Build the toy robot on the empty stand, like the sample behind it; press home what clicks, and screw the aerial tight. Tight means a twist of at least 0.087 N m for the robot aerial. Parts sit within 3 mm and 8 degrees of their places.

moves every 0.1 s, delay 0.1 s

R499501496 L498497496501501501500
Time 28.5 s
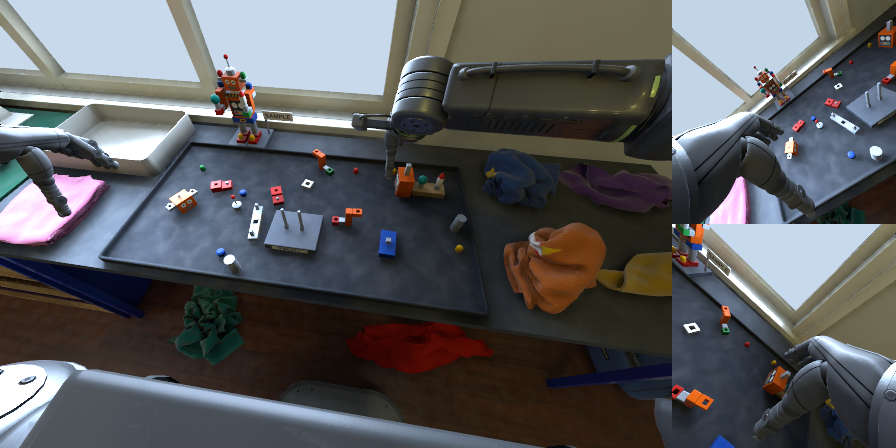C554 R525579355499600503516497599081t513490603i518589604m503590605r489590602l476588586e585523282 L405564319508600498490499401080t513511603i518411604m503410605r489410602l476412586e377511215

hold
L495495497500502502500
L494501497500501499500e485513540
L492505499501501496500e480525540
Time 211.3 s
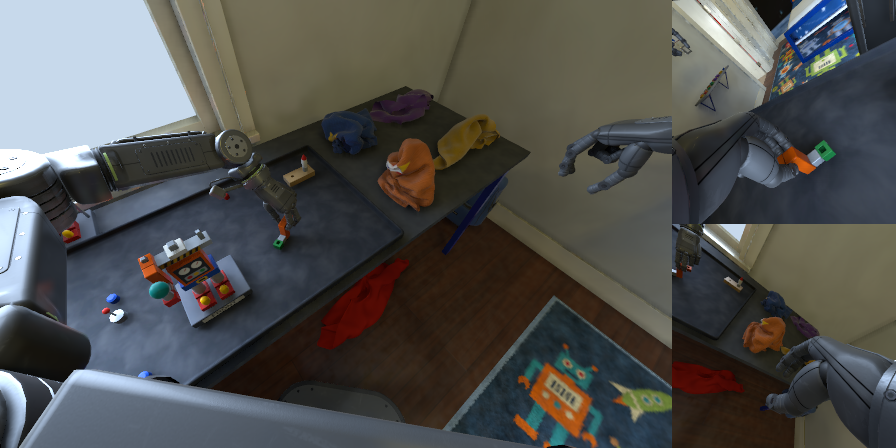C553 R594563324500600500463500593031t513518605i520561606m505561606r492534556l482533550e628540228 L467619344500600500408500540013t513473604i520447605m505447605r492465547l482465543e401551298

hold
hold
hold
Lt501492498i499505499m500504499r500499500
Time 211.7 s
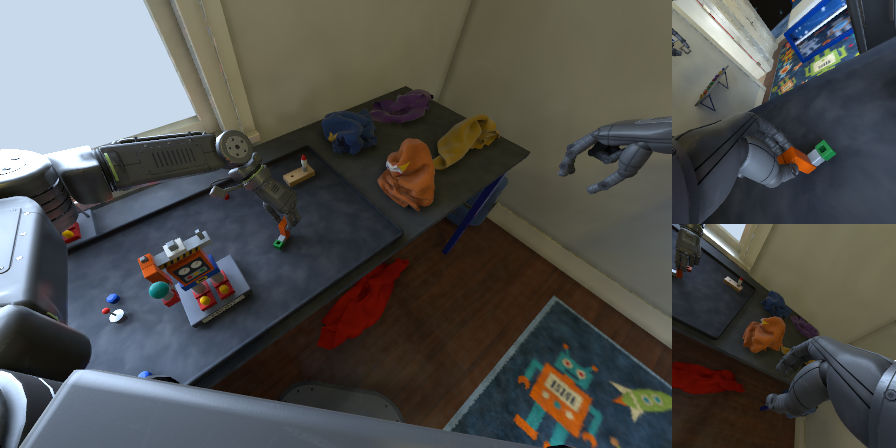C553 R594563324500600500463500593031t513518605i520561606m505561606r492534556l482533550e628540228 L467619344500600500408500540013t513473604i520447605m505447605r492465547l482465543e401551298

Lt500499500i500501500m500501500r500500499
Lt500501500i500499500m500499500r500501500
Lt500501500i500498500m500498500r500501500
Lt500502500i500497500m500497500
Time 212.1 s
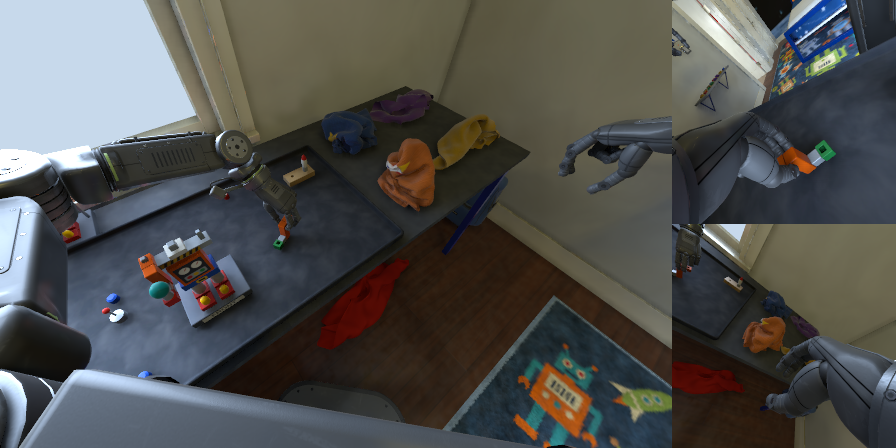C553 R594563324500600500463500593031t513518605i520561606m505561606r492534556l482533550e628540228 L467619344500600500408500540016t513475605i520446605m505446605r492466547l482465543e401551298

Lt500502500i500497500m500497500
Lt500505500i500496500m500496500r500500502l500500501
Lr500499504l501502503
Lr500500504l500502504
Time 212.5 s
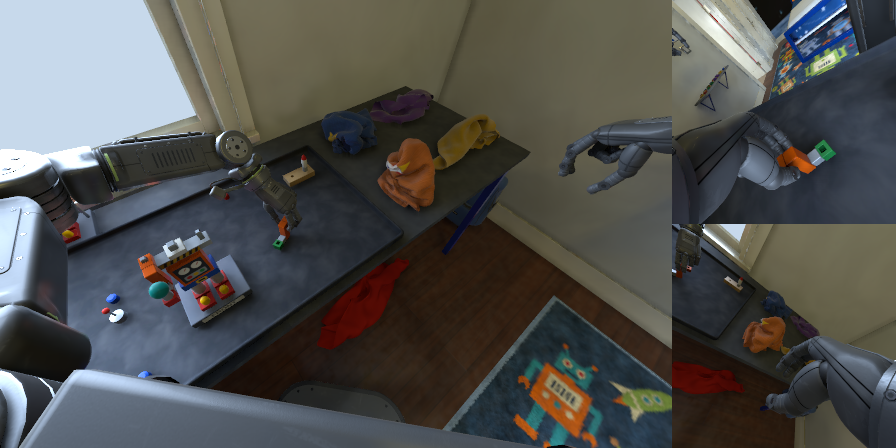C553 R594563324500600500463500593031t513518605i520561606m505561606r492534556l482533550e628540228 L467619344500600500408500540025t513479605i520442605m505442605r492466549l482466544e401551298

Ll500501502
L500496497r500500502l500500501
L500490497r500500502l500500501
L497479498501495501500t500495500i500506500m500506500r500500504l501500504
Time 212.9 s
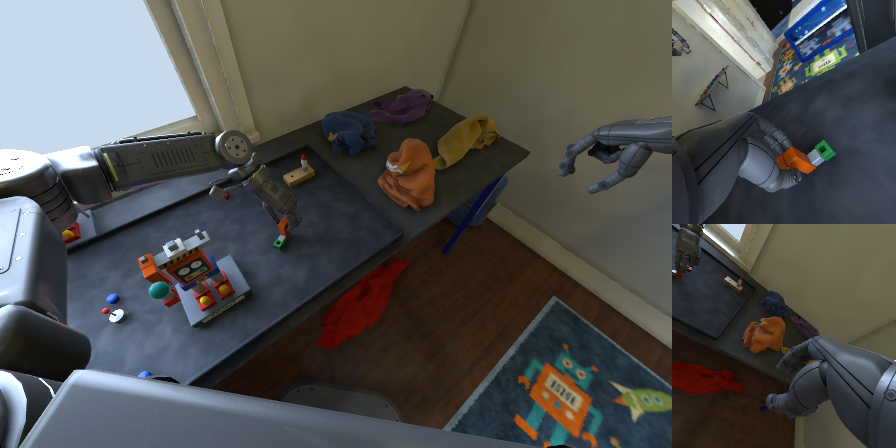C553 R594563324500600500463500593031t513518605i520561606m505561606r492534556l482533550e628540227 L466618344500600500408500540026t513480604i520441605m505441605r492466552l482467547e400551298

L491467499500488501500t500493500i500510500m500510500
L482453500500477501500t500495500i500505500m500505500e483485486
L473441500500466500500t500496500i499506500m500505500e475479476
L465431501500456500500t500496500m500503500e470476468
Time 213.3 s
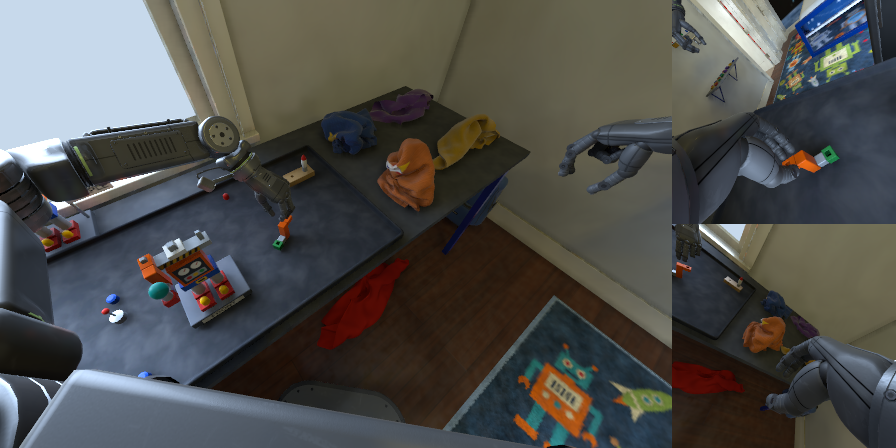C553 R593563324500600500463500593031t513518605i520561606m505561606r492534556l482533550e628540227 L460604344499600500401499516012t513474605i520450606m505449605r492466556l482467550e393546292

L460425501500450500500t500496500i500503500
L458422501500447500500t500495499i500503499m500503499r500500499l500500499
L458422501500445500500t500498500i500500499m500501500r500501500
L460427501500447499500
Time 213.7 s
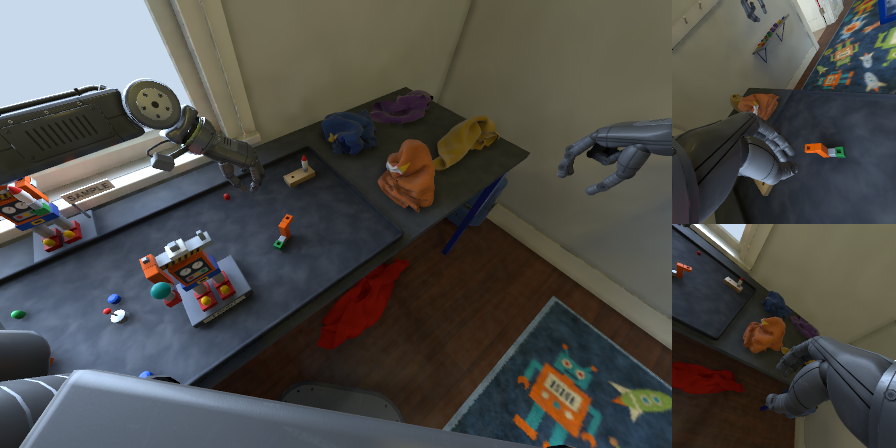C553 R594563324500600500463500593031t513518605i520561606m505561606r492534556l482533550e629540228 L449584346499600501405499468004t513470604i520453605m505452605r492466555l482467550e382539277

L465437501500452499500i500499500m500499500
L472452500500461499500l500500501
L479467500499471500500i500500501
L487480499499480500500
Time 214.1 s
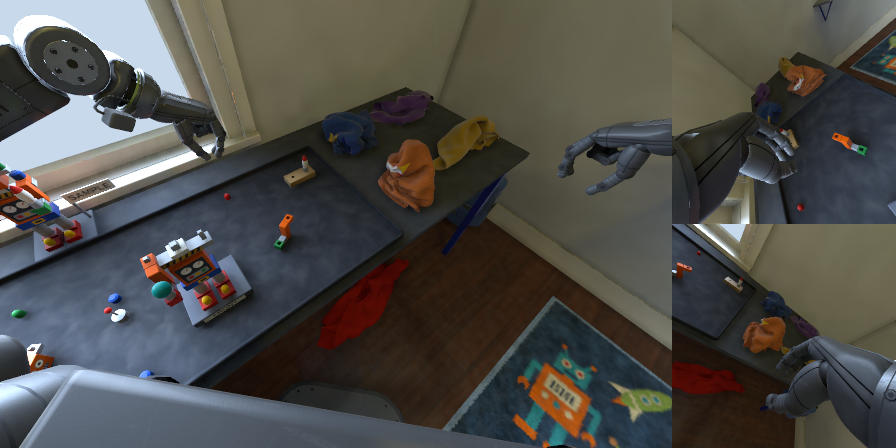C553 R594563324500600500463500593031t513518605i520561606m505561606r492534556l482533550e629540228 L439567347500600501430500429006t513470605i520452605m505451605r492467556l482467550e378538269

L492489499499488500500r500499500
L497495498500493500500
L500497498500497500500
hold
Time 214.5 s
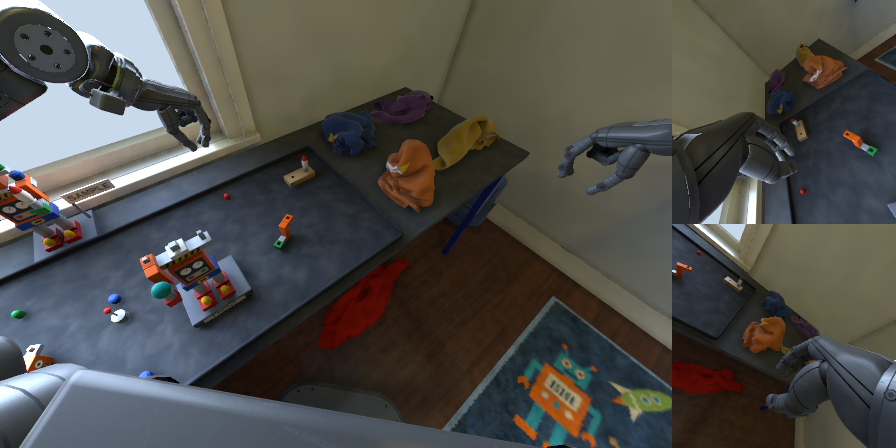C553 R594563324500600500463500593031t513518605i520561606m505561606r492534556l482533550e629540228 L436564347500600501438500421006t513470605i520452606m505451605r492466556l482467550e378537268

L502499497
hold
hold
hold
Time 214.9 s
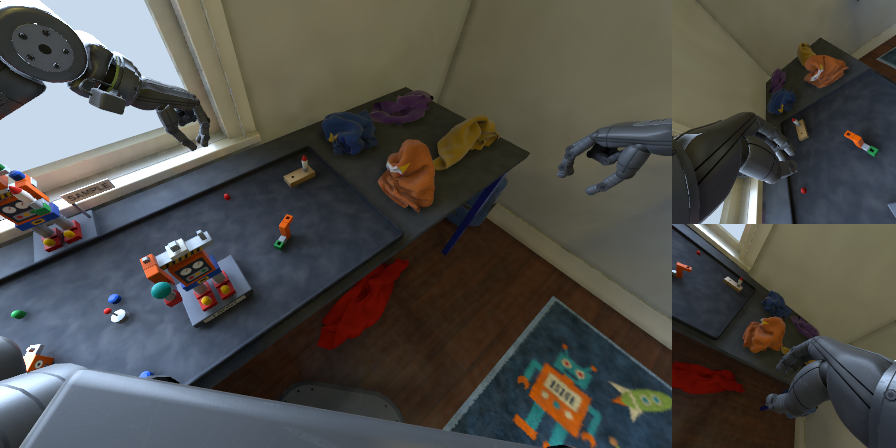C553 R594563324500600500463500593031t513518605i520561606m505561606r492534556l482533550e629540228 L436564347499600501438500421006t513470605i520452606m505451605r492466556l482467550e378537268

hold
L503500496
hold
hold
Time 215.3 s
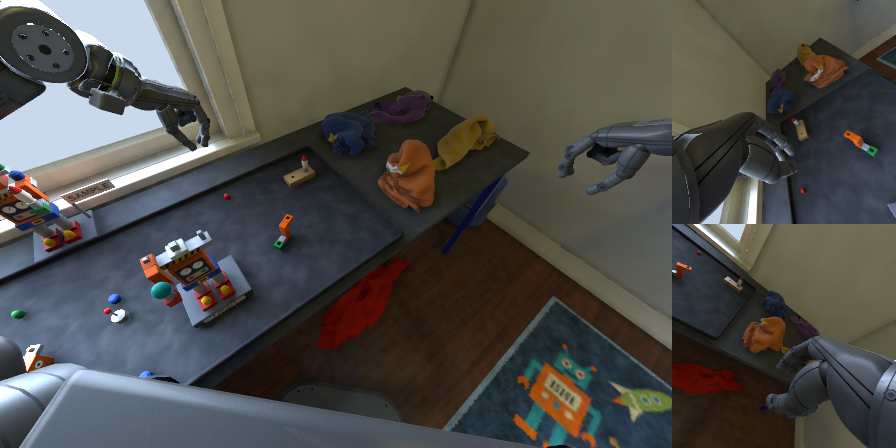C553 R594563324500600500463500593031t513518605i520561606m505561606r492534556l482533550e629540228 L436564347499600501438500421006t513470605i520452606m505451605r492466556l482467550e378537268

hold
hold
B500500502
B500500510
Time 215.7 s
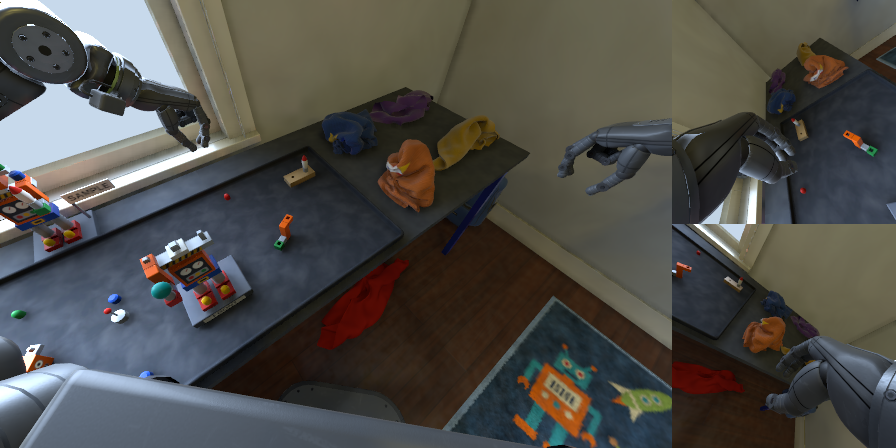C553 R594563324500600500463500593031t513518605i520561606m505561606r492534556l482533550e629540228 L436564347499600501438500421006t513470605i520452606m505451605r492466556l482467550e378537268

B500500522
B500500535
B500500547
B499500557
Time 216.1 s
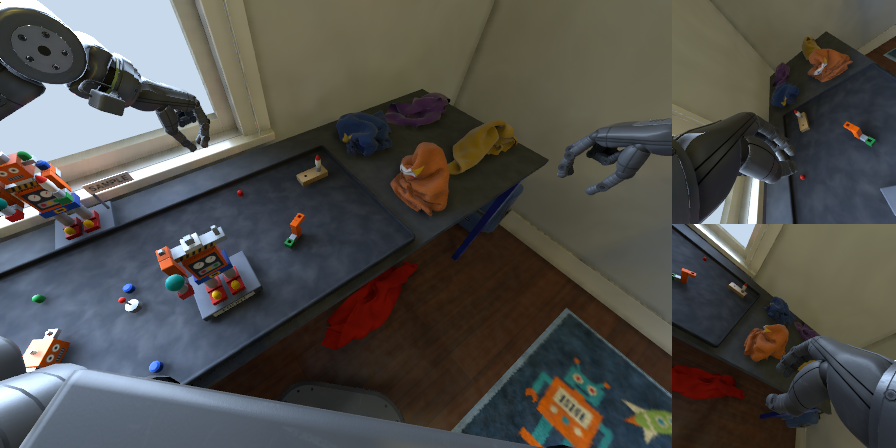C553 R594564324500600500463500593031t513518605i520561606m505561606r492534556l482533550e628540227 L436564347499600501438500421006t513470605i520452606m505451605r492466556l482467550e377538267

B499499565
B499499572
B499499578
B499499581
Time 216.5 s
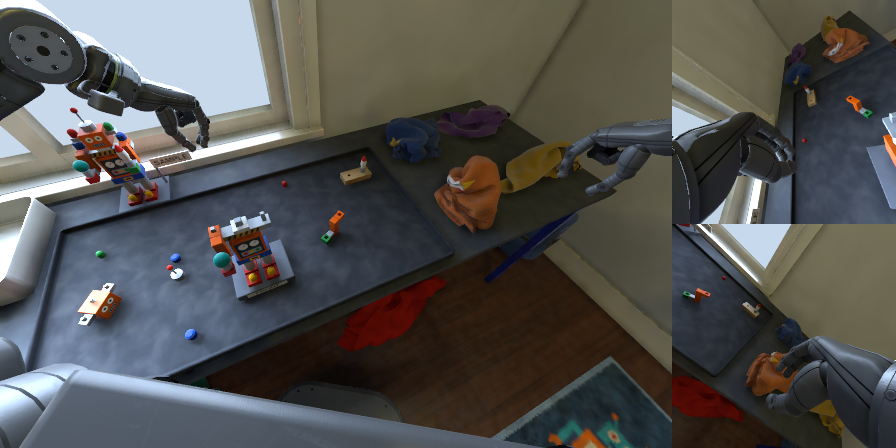C553 R594563324500600500463500593031t513518605i520561606m505561606r492534556l482533550e629540228 L436564347499600501438500421006t513470605i520452606m505451605r492466556l482467550e378537267

B498499582
B498499583
B497498581
B496497578
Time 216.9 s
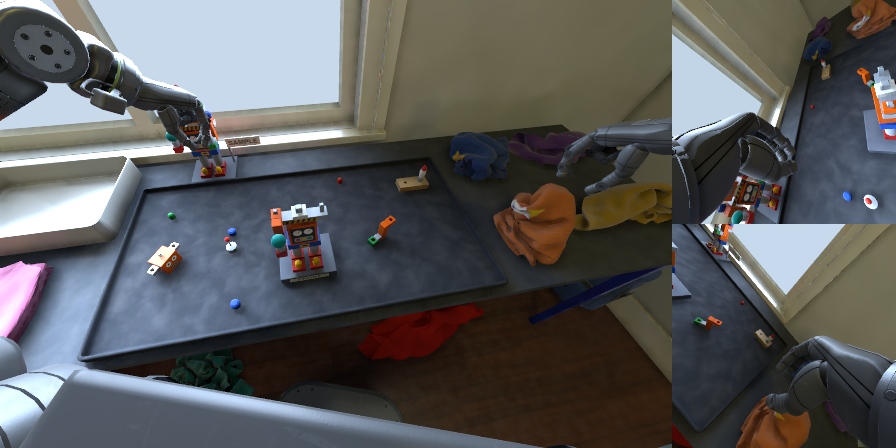C553 R594563326500600501463500593031t513518605i520561606m505561606r492534556l482533550e628539232 L436563349500600501438500421006t513470605i520452606m505451605r492466556l482467550e378537271

B497499568
R499502505 B499500560
B500501551
B502501543
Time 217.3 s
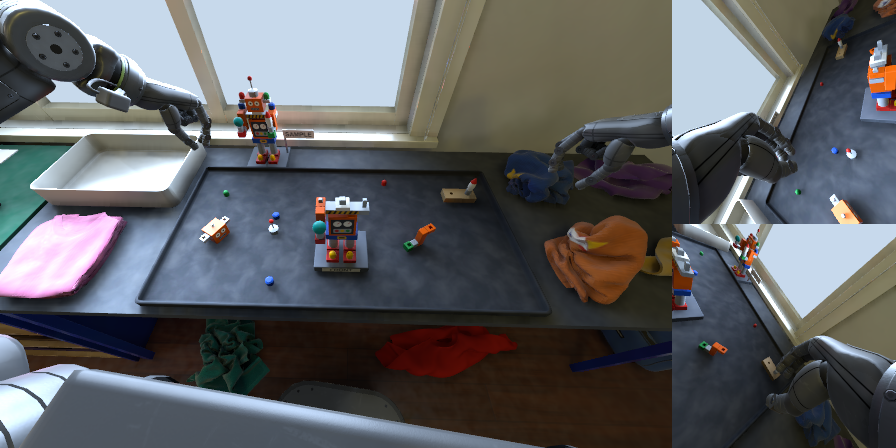C552 R591564330500600500463500593031t513518605i520561606m505561606r492534556l482533550e624538241 L434563353499600501438500422006t513470605i520452606m505451605r492466556l482467550e375537277

B503501532
L500501502 B503500521
hold
hold
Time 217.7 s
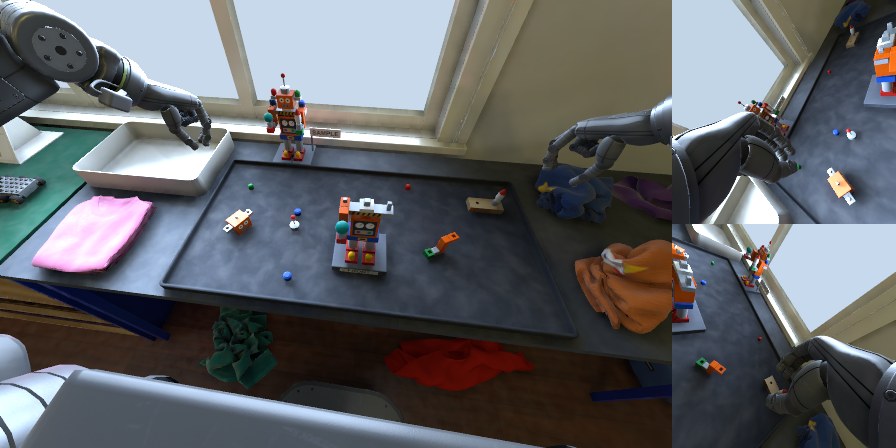C552 R591564331500600500463500593031t513518605i520561606m505561606r492534556l482533550e624538241 L433564354500600500438500421006t513470605i520452606m505451605r492466556l482467550e376537277

hold
hold
hold
R502501504500502500500
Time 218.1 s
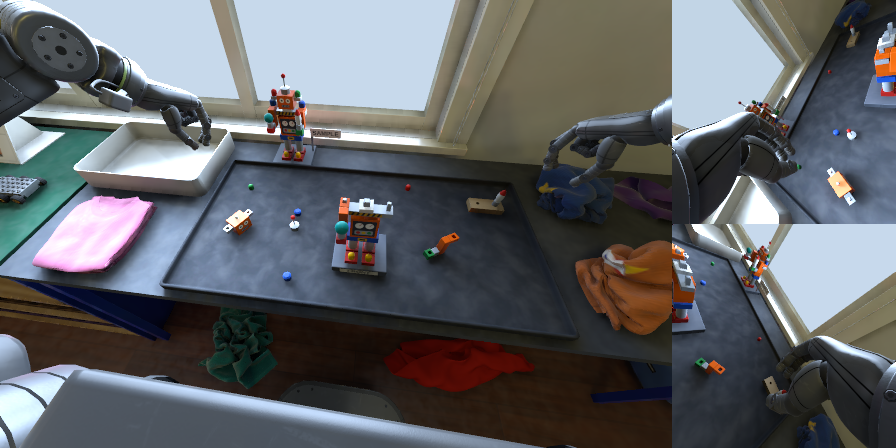C552 R591564331500600500463500593031t513518605i520561606m505561606r492534556l482533550e624538241 L433564354500600500438500421006t513470605i520452606m505451605r492466556l482467550e375537277

R505505510500504500500
R510516521500508500500
R515529531500512500500
R519543541500515500500
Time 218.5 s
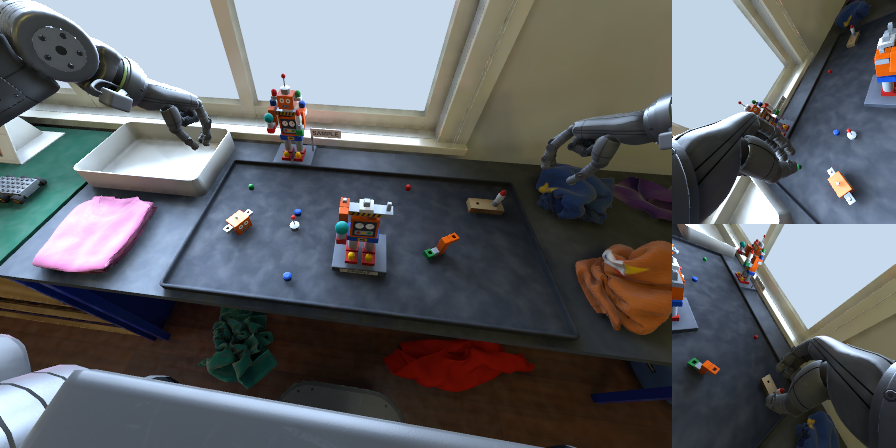C552 R593567336500600500469500595031t513518605i520561606m505561606r492534556l482533550e624538245 L433564354499600500438500421006t513470605i520452606m505451605r492466556l482467550e375537277

R523553547500518500500
R524560550501519499500
R525563551501520499500e486511541
R524566550501519499500e482512546
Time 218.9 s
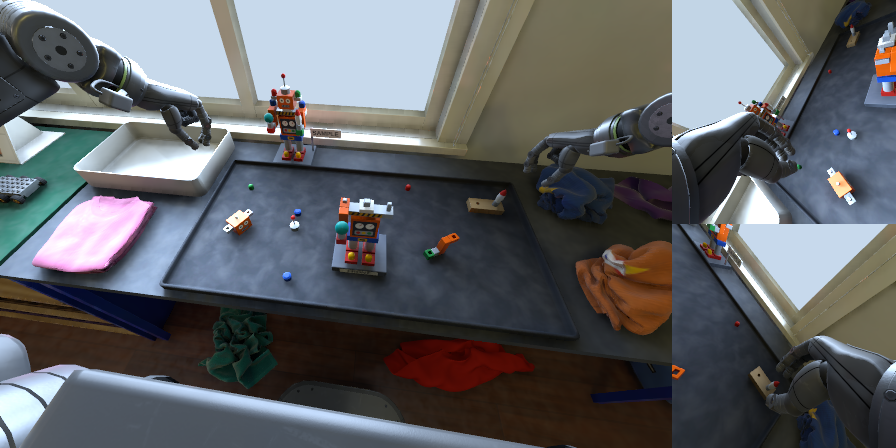C552 R601584351500600499488501599031t513518605i520561606m505561606r492534556l482533550e621540255 L433564354499600500438500421006t513470605i520452606m505451605r492466556l482467550e375537277

R524565549501519499500
R521561544501517499500
R518555538501515499500
R513544528502511499500
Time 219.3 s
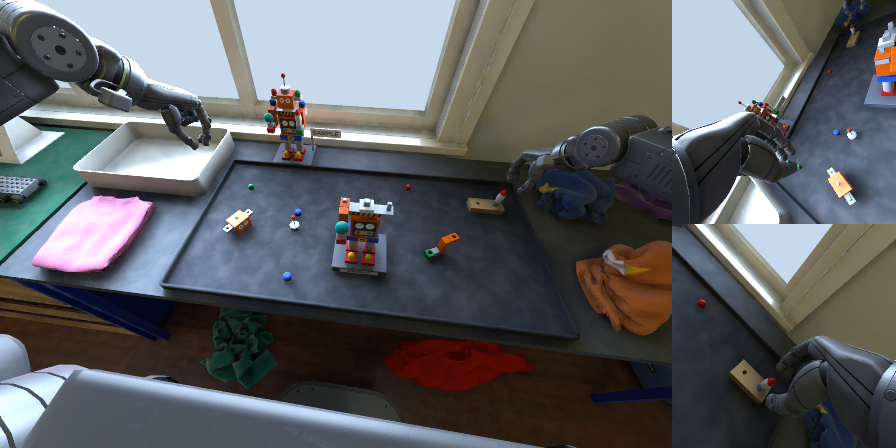C552 R607604365500600499506501600031t513518605i520561606m505561606r492534556l482533550e614545269 L433564354499600500438500421006t513470605i520452606m505451605r492466556l482467550e375537277

R509533519502508499500
R506522511
hold
R502506502
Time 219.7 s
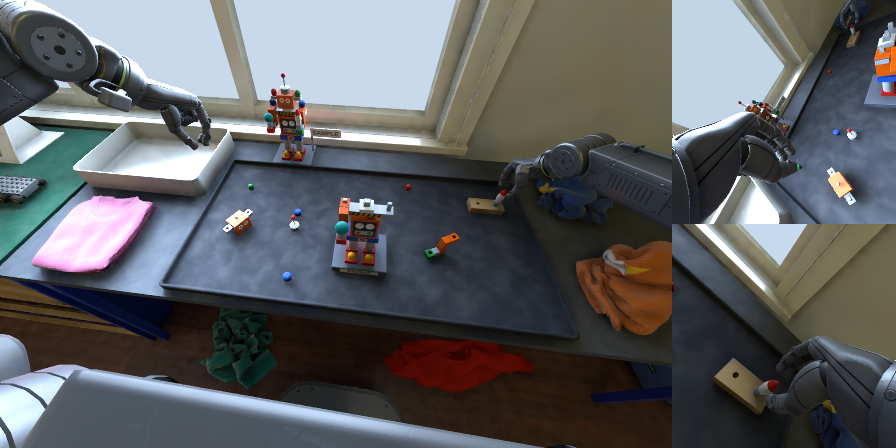C552 R610612370500600500513500599031t513518605i520561606m505561606r492534556l482533550e611549275 L433564354499600500438500421006t513470605i520452606m505451605r492466556l482467550e375537277

R500502500500501500500
hold
hold
hold
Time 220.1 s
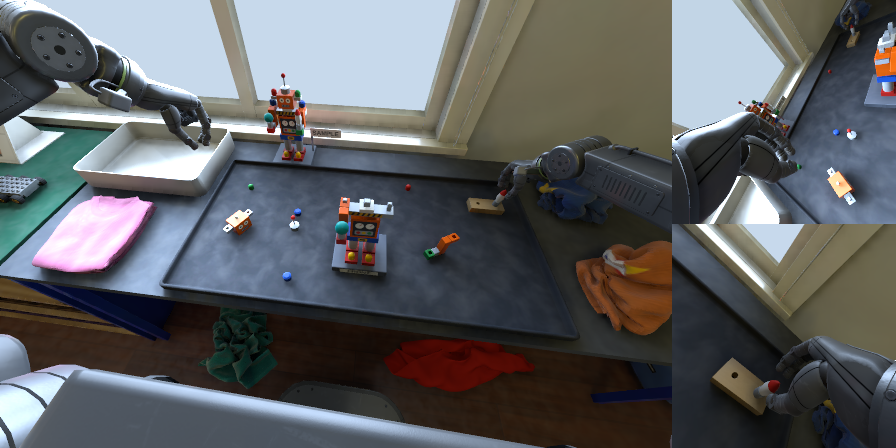C552 R610613371500600500514500599031t513518605i520561606m505561606r492534556l482533550e610550275 L433564354500600500438500421006t513470605i520452606m505451605r492466556l482467550e375537277

R500504499
R500511499
R500521498
R500528498
R500528499
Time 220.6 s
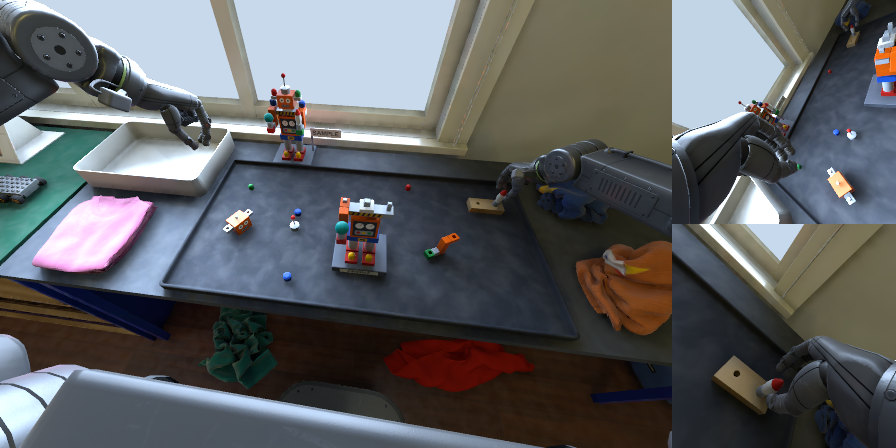C552 R610617371500600500514500599031t513518605i520561606m505561606r492534556l482533550e610552276 L433564354500600500438500421006t513470605i520452606m505451605r492466556l482467550e375537277

R500524499t500504500i500495500m500496500
R500515499t500510500i500489500m500491500
Rt500508500i500491500
Rt500507499i500496499m500497499r500500499l500500499
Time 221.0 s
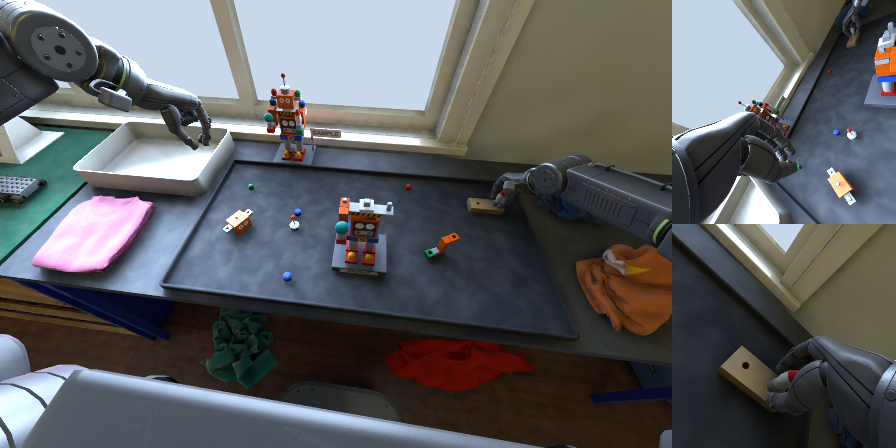C552 R610624371500600500514500599019t513524605i520555606m505556606r492534556l482533550e608555277 L433564354500600500438500421006t513470605i520452606m505451605r492466556l482467550e375537277

Rt500502499i500495499m500497499r500501500l499500500
Ri500497499
Rt501506498i499494499m500496499r500500499
Rt501513496i499494498m500495498r500500497l501500498
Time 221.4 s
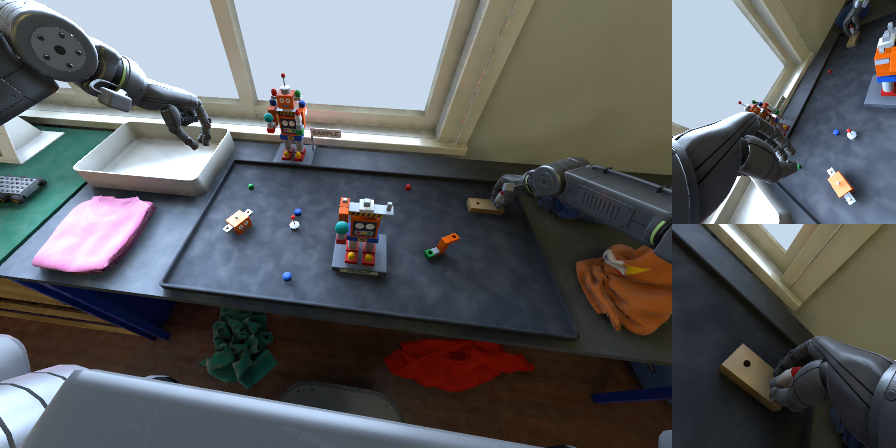C552 R610625371500600500514500599012t512526604i520550605m505552605r492534555l481533550e608556277 L433564354500600500438500421006t513470605i520452606m505451605r492466556l482467550e375537277

R499498499t501511497
R499491499
R498483498t502508498r500500498l501501498e502488498
R491473493501497500500r500500498
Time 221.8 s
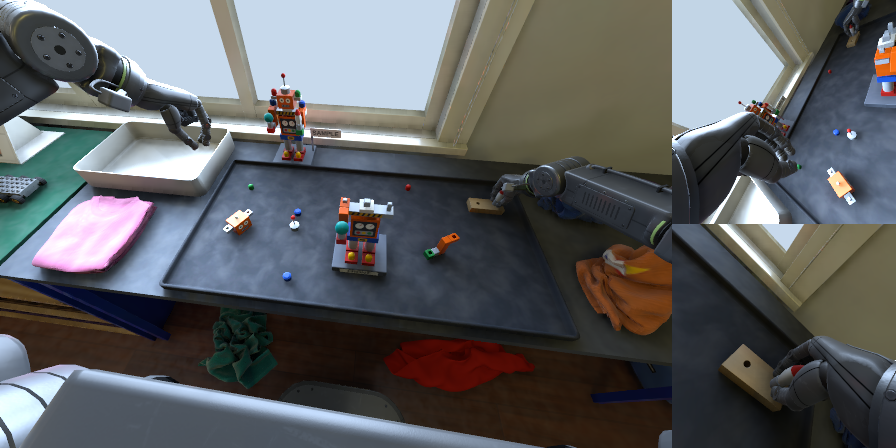C552 R610624371500600500514500599009t512529604i520550605m506550604r492534552l482533548e609555276 L433564354500600500438500421006t513470605i520452606m505451605r492466556l482467550e375537277

R481467485501492500500r500500498l500500498
R464466473500485500500
R449468462500479500500t502509497i498494498r500500498l500500498
R437473454500474500500t502511497i498493498m499496499r500500498
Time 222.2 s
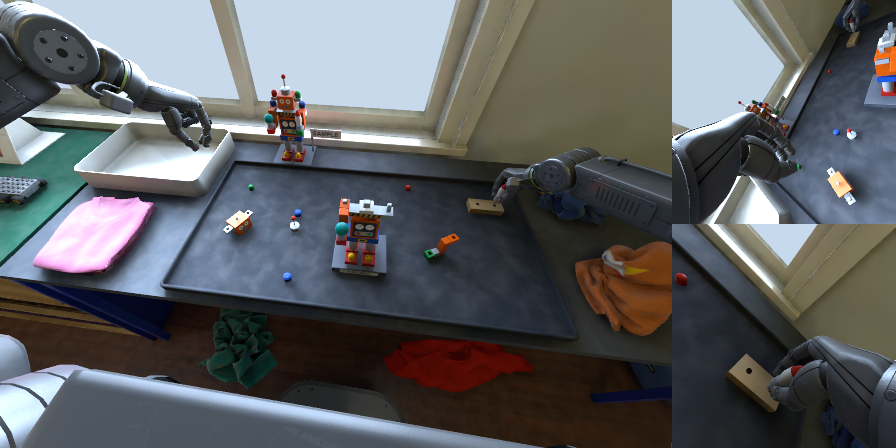C552 R604615366500600501505499600009t512528604i520550605m506550604r492534550l482533546e614549270 L433564354500600500438500421006t513470605i520452606m505451605r492466556l482467550e375537277

R430478449500471500500t502512496l500501498
R427485446499469500500t502513495i499492497r500501498
R425490445499469501500t502513496i499490497m500495498e509494483 Le501499501
R425498445499469501500l500501499
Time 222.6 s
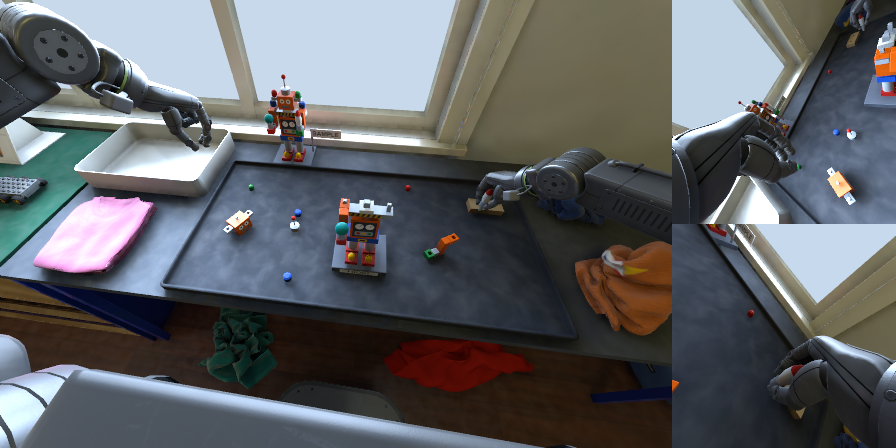C552 R583609352501600501476499597008t513529604i520550606m505550605r492535548l482534544e618547262 L433564354500600500438500421006t513470605i520452606m505451605r492466556l482467550e375537277

R427506446499470501500r499501499
R438517454499474501500
R450526463499479501500
R467530476499486501500
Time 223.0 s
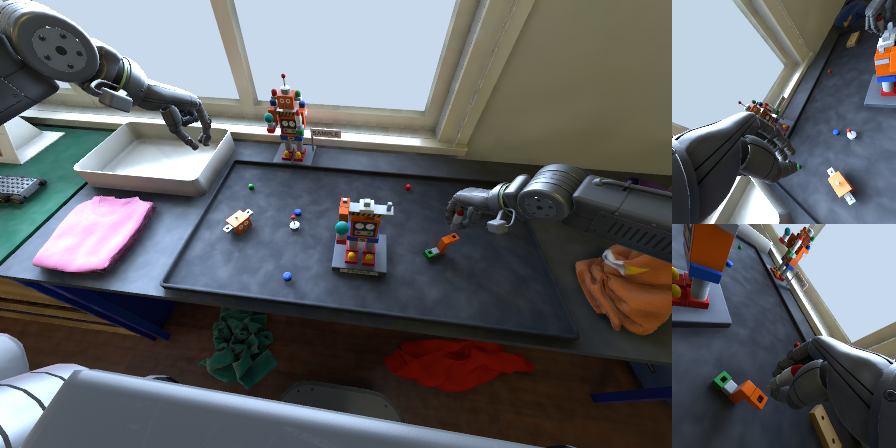C552 R562610337501600501448500585008t512529604i521550606m505549604r491536547l482535543e619547261 L433564354500600500438500421006t513470605i520452606m505451605r492466556l482467550e376537277

R481529485t502511497i497492497m500497499r500501500
R491521492t502509497i498493497m500498499
R496514496500498500500
Ri498492497
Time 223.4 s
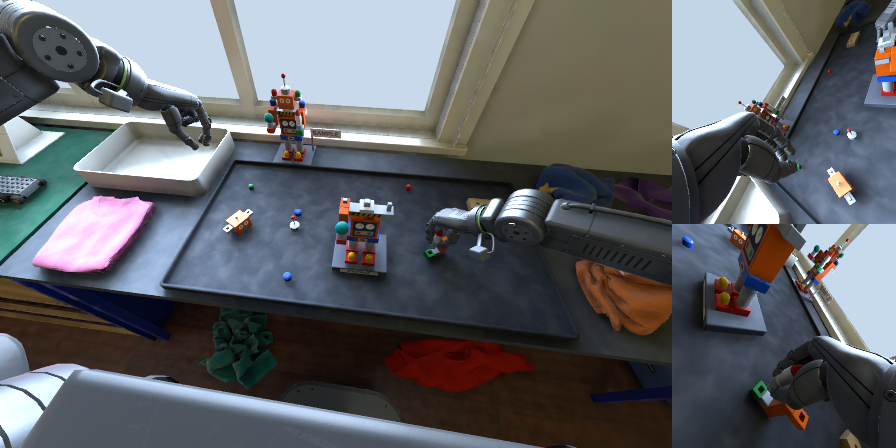C552 R555619332500600500440500580008t512529604i521550606m505549604r491536547l482535543e618550262 L433564354499600500438500421006t513470605i520452606m505451605r492466556l482467550e375537277

hold
hold
hold
R501500499500500501500
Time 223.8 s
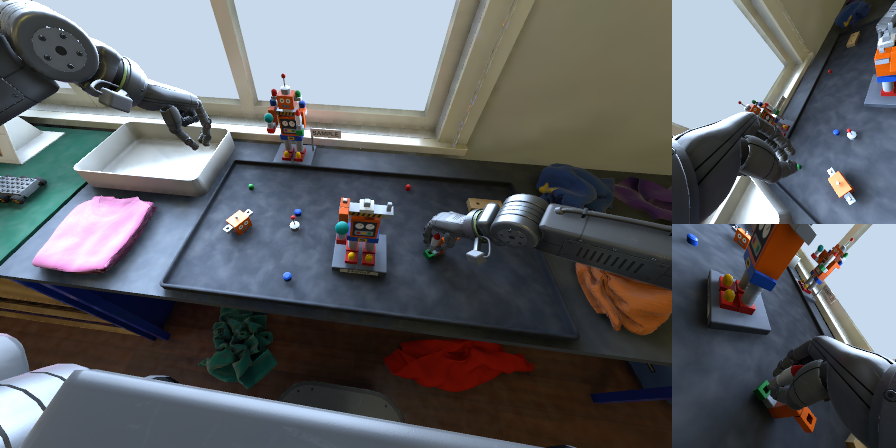C552 R555620332501600500440500580008t513529604i520550606m505549604r491536547l482535543e618551263 L433564354500600500438500421006t513470605i520452606m505451605r492466556l482467550e375537277

R502501499501500503500
R503502498501500506500
R503504498501500506500
R502506498
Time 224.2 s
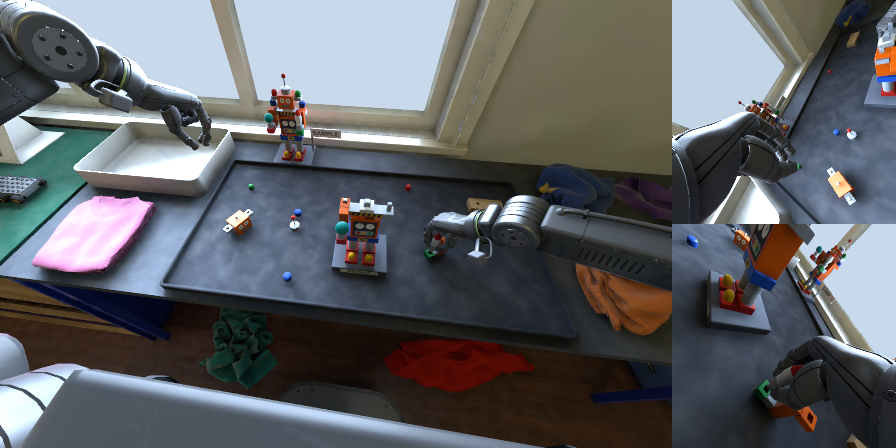C552 R555620332497600501440498580008t513529604i520550606m505549604r491536547l482535543e618551261 L433564354500600500438500421006t513470605i520452606m505451605r492466556l482467550e375537277

R501507499
R500508499
R500507499
R500508499
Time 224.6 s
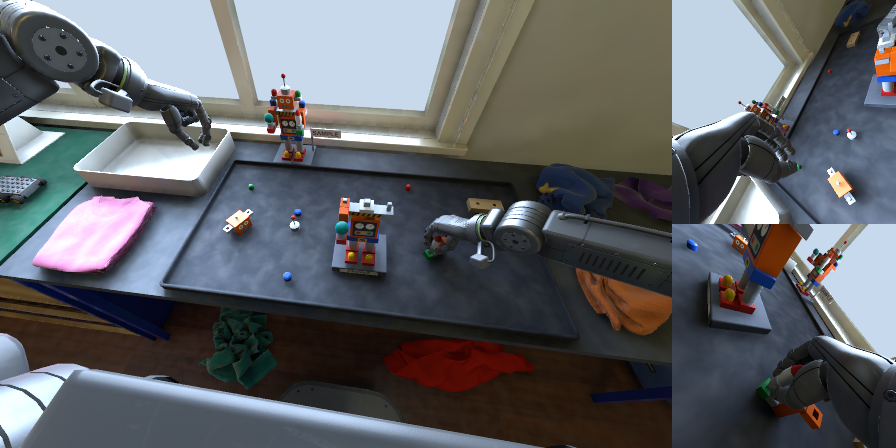C552 R555623332494600501440496580008t513529604i520550606m505549604r491536547l482535543e618553261 L433564354500600500438500421006t513470605i520452606m505451605r492466556l482467550e375537277

R500508499e498501504
R500508499e498501504
Re498500504
R500503499
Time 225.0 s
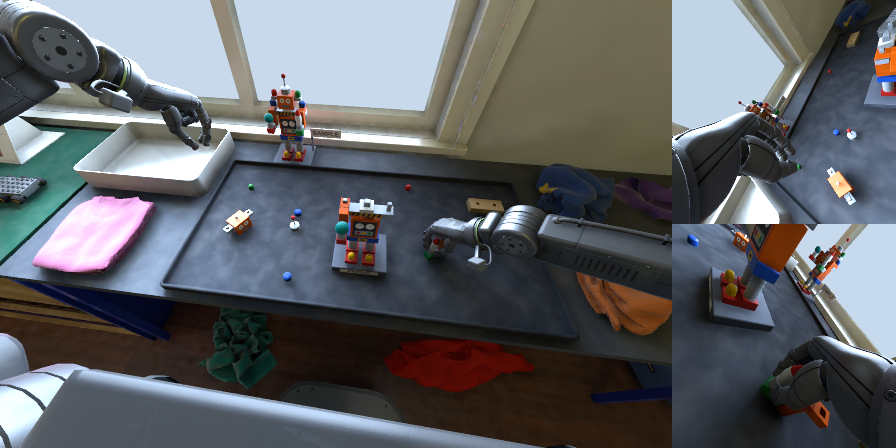C552 R555625332494600501440496580008t513529604i520550606m505549604r491536547l482535543e618553262 L433564354500600500438500421006t513470605i520452606m505451605r492466556l482467550e375537277

Rt502510497i498491497
Rt502512496m500497499
Rt502513496i498490497
R500500499m500496499
hold
Ri498490496
